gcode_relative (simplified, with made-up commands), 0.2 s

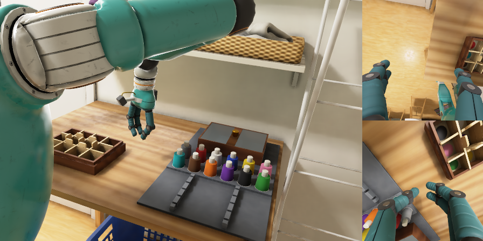R 447 -178 111, 2 5 -100, 53 85 6, 14, tips 0 -16 145, 12 15 147, -12 15 147. L 441 327 209, 0 0 -100, 0 -100 0, 126, tips 0 75 145, 12 -74 147, -12 -74 147. Base. Camera -318 -494 498, 90 22 -38, 27 -96 8

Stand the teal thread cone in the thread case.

T1 G91 G1 X6.8 Y-42.2 Z-0.9 A-1.0 B0.4 C-8.3 S13.9
